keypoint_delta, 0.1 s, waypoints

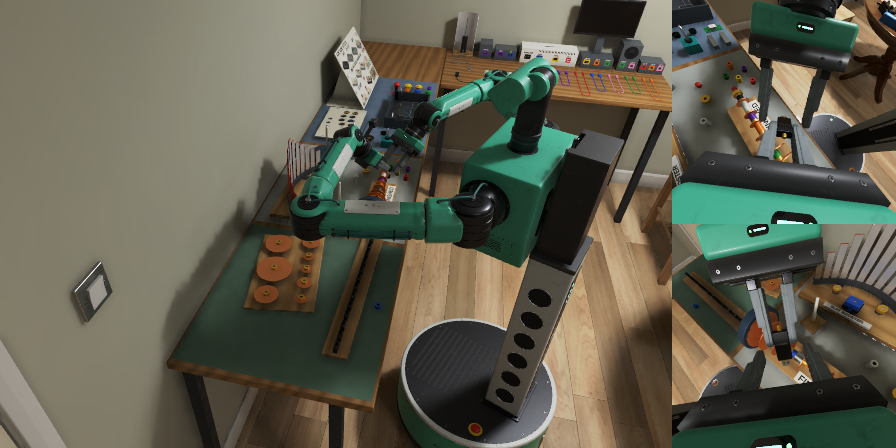R 192 926 1497, -58 71 -39, -56 0 83, 56. L 167 918 1481, 60 70 39, 55 -1 -83, 21. Base. Camera 1116, 0 62 78, 100 -1 0

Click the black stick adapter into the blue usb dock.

R530468520499500501500500502 L500499502488501516511501481 B500499500
